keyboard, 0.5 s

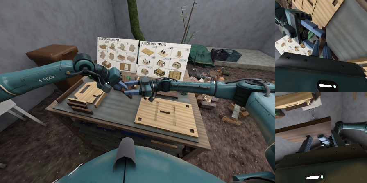R -58 312 362, -100 1 -10, 10 -2 -100, 63. L -72 312 359, 54 79 30, -80 59 -9, 12. Base. Head -6 43. Camera 491, 0 68 73, 100 0 0

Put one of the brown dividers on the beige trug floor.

R> z15 L> x12
